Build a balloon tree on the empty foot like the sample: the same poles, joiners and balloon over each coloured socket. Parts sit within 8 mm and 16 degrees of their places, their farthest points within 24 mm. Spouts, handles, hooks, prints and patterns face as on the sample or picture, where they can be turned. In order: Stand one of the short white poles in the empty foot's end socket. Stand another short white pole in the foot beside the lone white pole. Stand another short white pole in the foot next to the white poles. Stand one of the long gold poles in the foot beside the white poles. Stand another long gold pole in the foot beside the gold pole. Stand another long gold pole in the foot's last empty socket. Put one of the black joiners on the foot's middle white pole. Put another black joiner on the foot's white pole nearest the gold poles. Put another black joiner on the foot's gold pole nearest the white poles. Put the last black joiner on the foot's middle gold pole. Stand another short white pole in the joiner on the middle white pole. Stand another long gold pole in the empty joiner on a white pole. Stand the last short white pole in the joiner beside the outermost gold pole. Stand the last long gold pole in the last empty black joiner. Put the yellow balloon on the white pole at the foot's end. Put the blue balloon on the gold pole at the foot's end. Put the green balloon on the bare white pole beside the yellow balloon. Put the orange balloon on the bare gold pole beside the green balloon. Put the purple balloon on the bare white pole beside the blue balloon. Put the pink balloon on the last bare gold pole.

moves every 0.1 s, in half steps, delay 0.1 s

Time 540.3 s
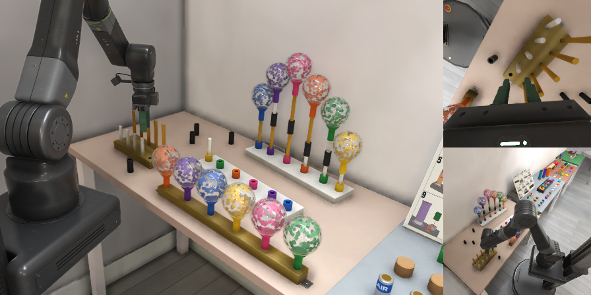C526 R444638561500600500507500600030e419503512

R490558502501502501500
R499542499
R501526499
hold
R500500497
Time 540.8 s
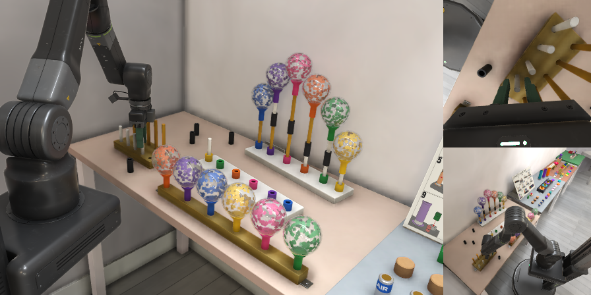C526 R442651562500600500508500600030e419511523

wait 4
R501498499
hold
hold
hold
R501500499500500500470
hold
hold
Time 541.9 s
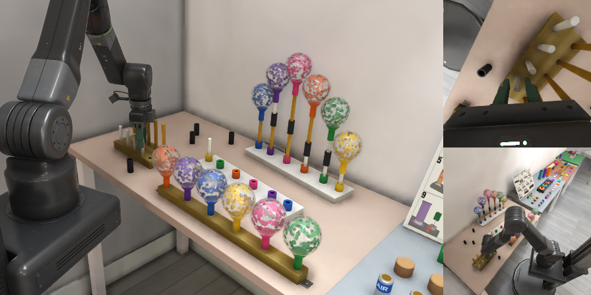C526 R442651562500600500508500600030e419512523

R499498499
hold
hold
R500492497
R500478497
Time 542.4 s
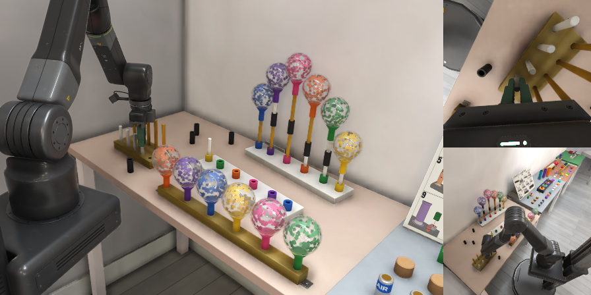C526 R442651562500600500508500600010e419512523

R503462497
R507452493
R526450480
R555456463
R577466456
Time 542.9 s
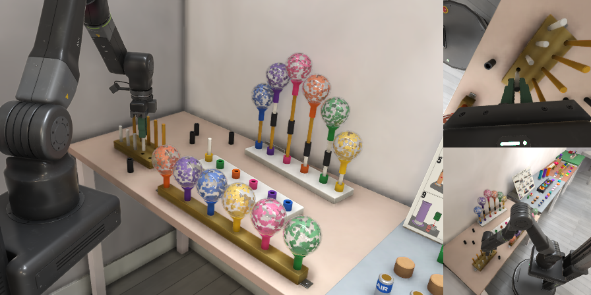C526 R444642561500600500508500600010e419505515

R590476460
R595482469
R598488475
R598492478
R600494482
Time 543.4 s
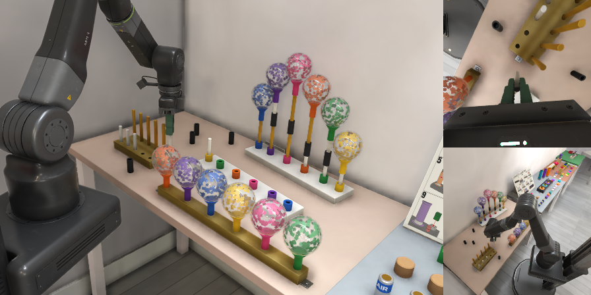C526 R466635551499600500508500600010e432503508

R598494483
R598496483
R594498485
R587500487
R566506489
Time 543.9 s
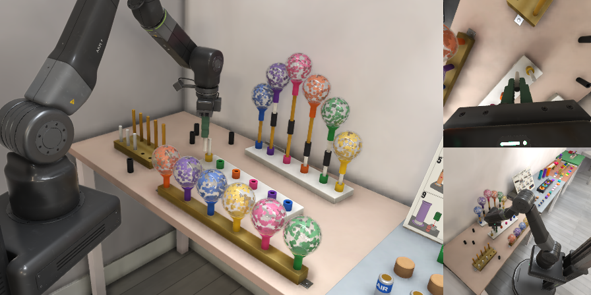C526 R497634546499600500508500600010e447508506

R538512494
R515512498
hold
R499500499
hold
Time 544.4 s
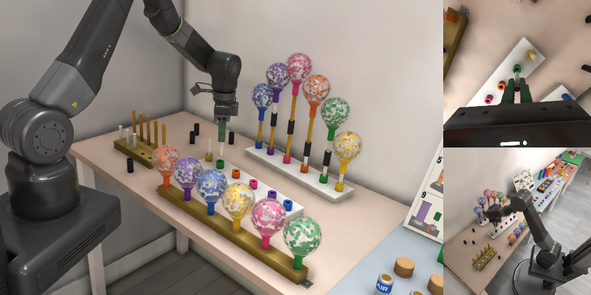C526 R507636545500600500508500600010e454512507

hold
hold
hold
R496498499
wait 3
R499510499
R499520499
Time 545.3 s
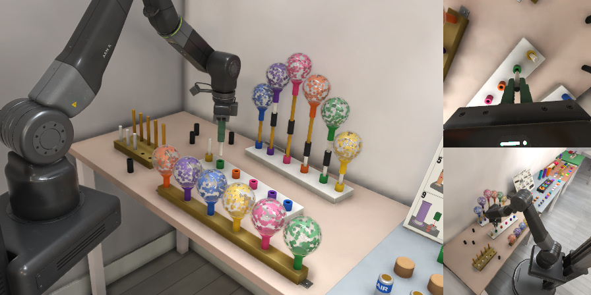C526 R507636545500600500508500600010e453512507

R499522499
R499516499
R499514499
R497514500
R497516500
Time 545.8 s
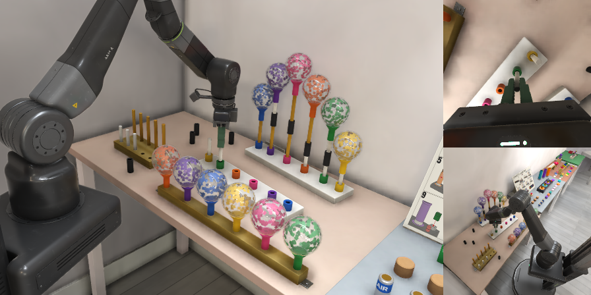C526 R507642545500600500508500600010e455515509

R499518499
R499526499
R499536499
R497528500
R497528500
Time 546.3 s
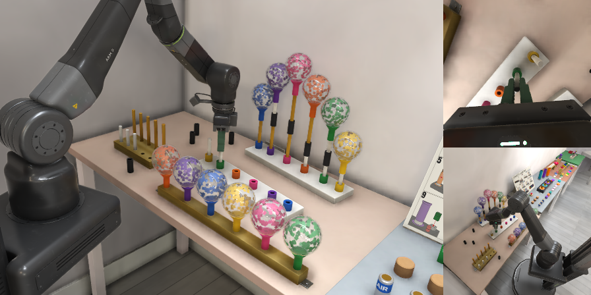C526 R507645545500600500508500600010e457517511

R497528500
R497526500
R497524500
R499526499
R499528499
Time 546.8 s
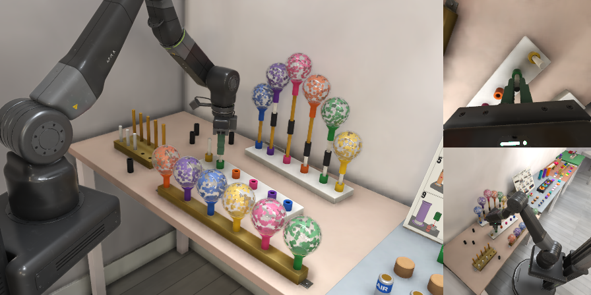C526 R507647545500600500508500600010e458518512

R497530500
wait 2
R497522500
R497514500
R497506500
R497498500
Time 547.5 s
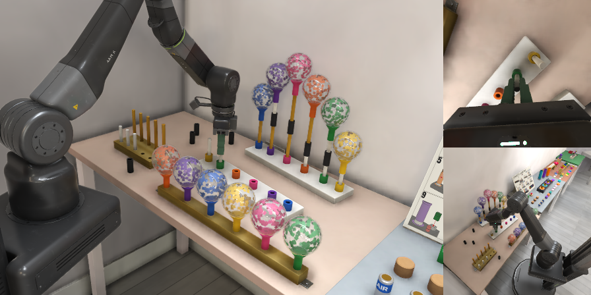C526 R507647545500600500508500600010e457518512

hold
hold
R497496500500500500520
hold
hold
hold
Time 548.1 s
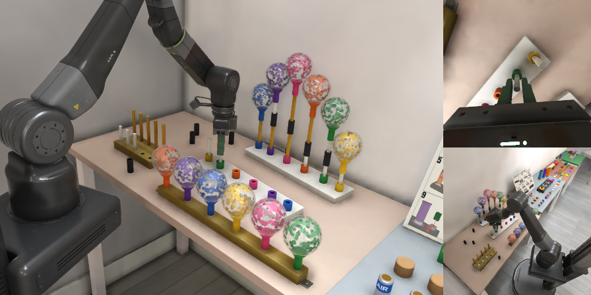C526 R507647545500600500508500600028e457518512

hold
R499500499
R499492499
R499474499
R489458498
R469450499
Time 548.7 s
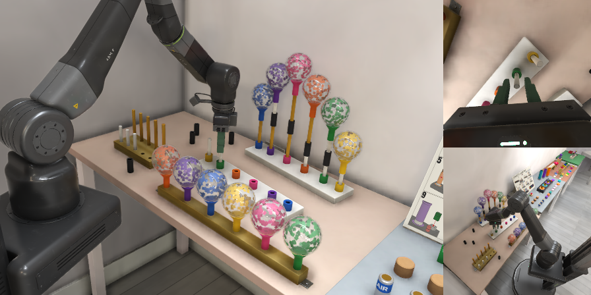C526 R507643545500600500508500600030e456516511

R441458503
R411476506
R394492507
R390496509500498500500
R391498510
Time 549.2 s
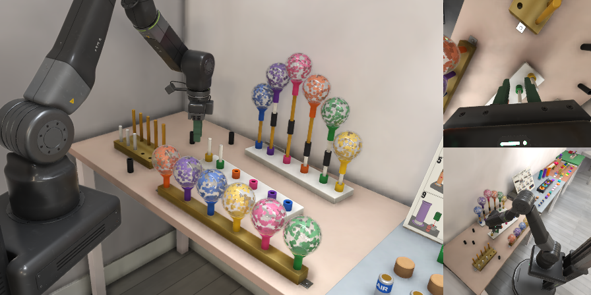C526 R486636547500600500508500600030e443507507

R390500512
R392502516
R394504523
R400506537
R406508550
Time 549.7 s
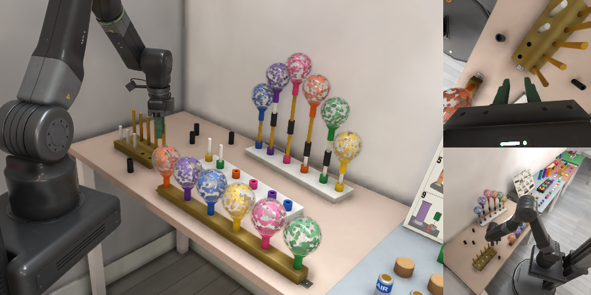C526 R456637552501600500507500600030e426502509

R414512563
R423518571
R441530560501502501500
R465546536
R487550515
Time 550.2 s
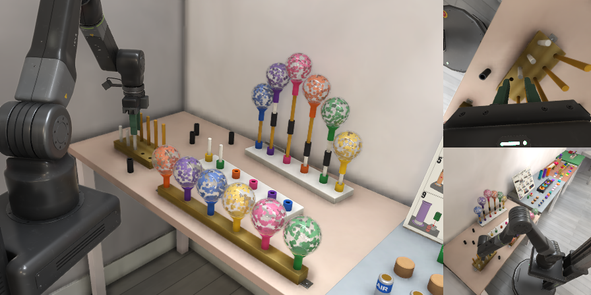C526 R436642567500600499508500600030e414507519

R497542503
R500526497
R500510497
hold
hold
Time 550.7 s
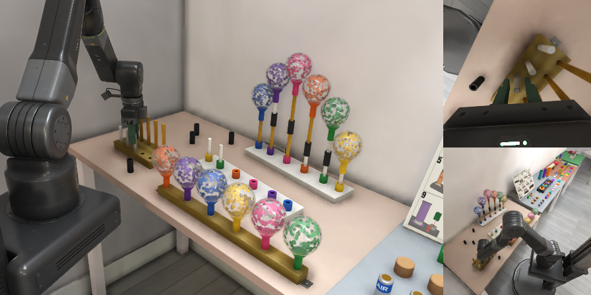C526 R434651570500600500508500600030e414513526

hold
hold
R503498497
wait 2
R501500499
hold
R500498497500500500470
R500498497
hold
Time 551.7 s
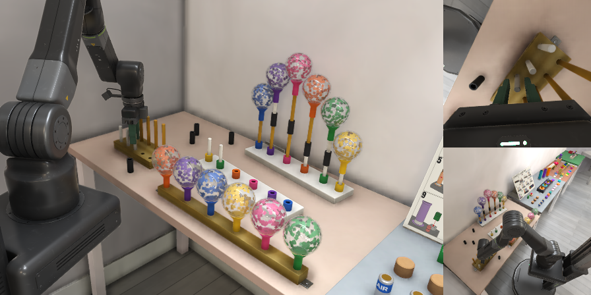C526 R435651569500600500508500600030e414513526

hold
hold
hold
R501496499
R500484497
R500470497
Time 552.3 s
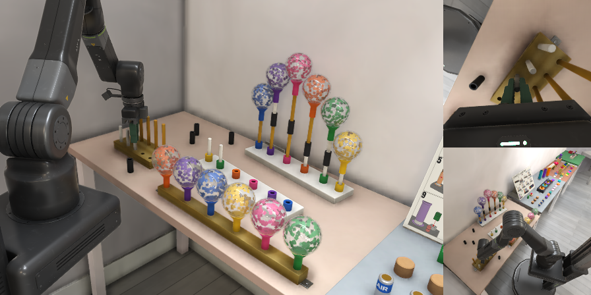C526 R435651569500600500508500600010e414513526

R505456494
R516450485
R541458464
R564470444
R579476436
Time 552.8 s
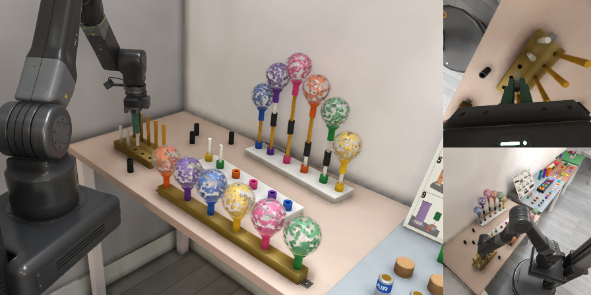C526 R439641565500600500508500600010e416506517

R585480439
R589484446
R592488454
R594490458
R596492459
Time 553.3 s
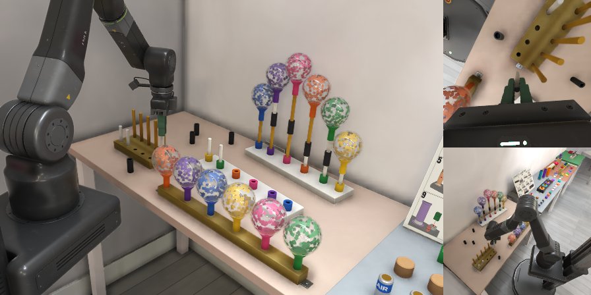C526 R463636550499600500508500600010e429502508

R597492461
R597494464
R596494462
R597496464
R596496465
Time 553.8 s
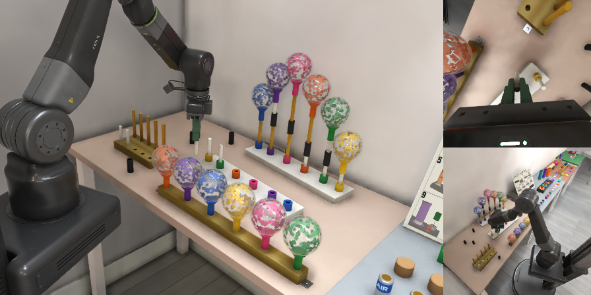C526 R490634540499600500508500600010e444504503

R596496465
R589498467
R576502472
R550510480
R525516490
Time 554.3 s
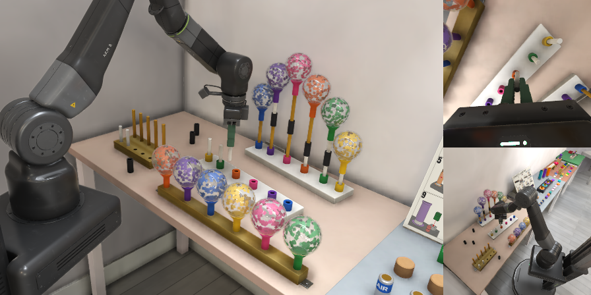C526 R516634531499600500508500600010e458510500

R508510497
hold
hold
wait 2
R496498499
R494498500
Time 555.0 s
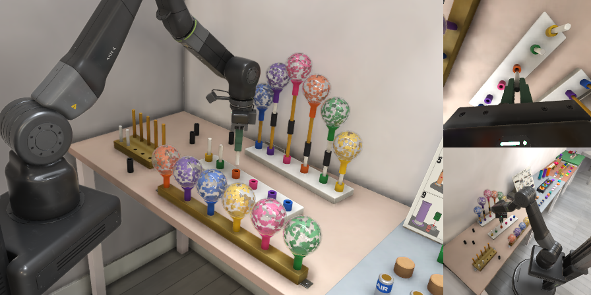C526 R519636530500600500508500600010e461512500

hold
hold
hold
R499510499
R499522499
R499524499
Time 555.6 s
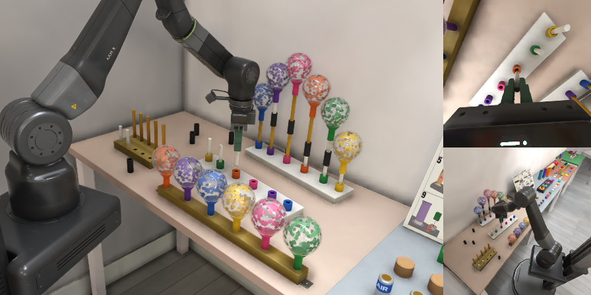C526 R519637530500600500508500600010e461512500

R499518499
R497514497
R499512499
R497514500
R497518500
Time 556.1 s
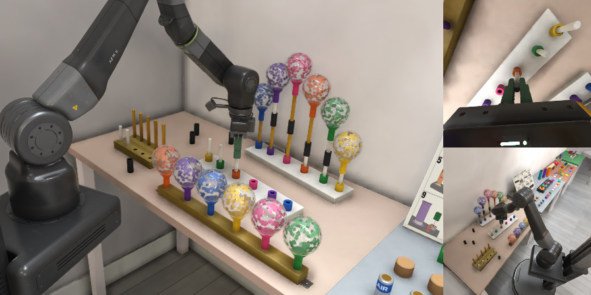C526 R519642530500600500508500600010e463515502

R497526500
R497530500
R497534500
R497536500
R497534500
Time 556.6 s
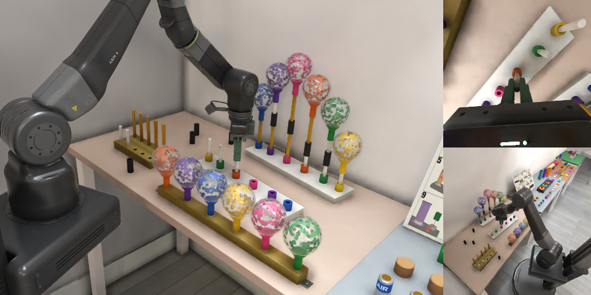C526 R519645530500600500508500600010e465517503

R497532500
R497530500
R497528500
R497528500
R497530500
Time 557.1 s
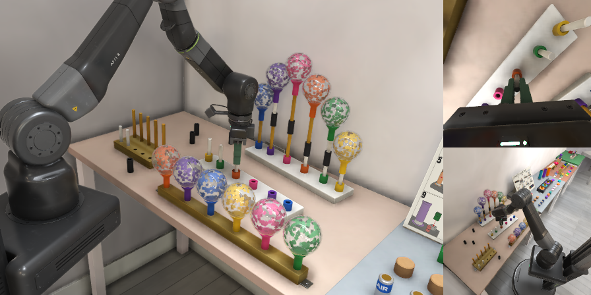C526 R519648530500600500508500600010e466518504

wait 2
R497522500
R497514500
R497506500
R497498500
hold
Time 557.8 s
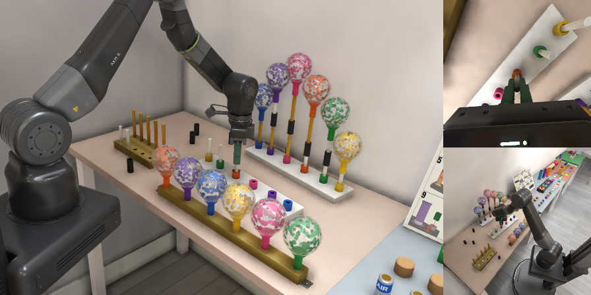C526 R519648530500600500508500600010e465518504

hold
R497496500500500500520
hold
hold
hold
hold
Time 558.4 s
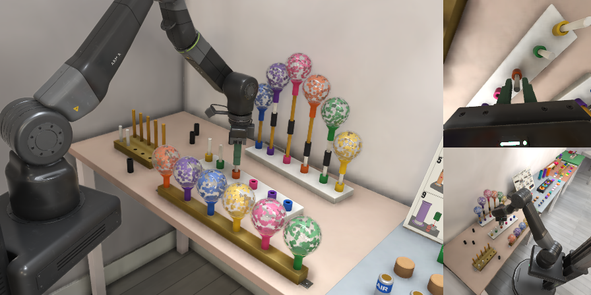C526 R519647530500600500508500600030e465518504

R497500497
R497490497
R499474499
R490458505
R474446514
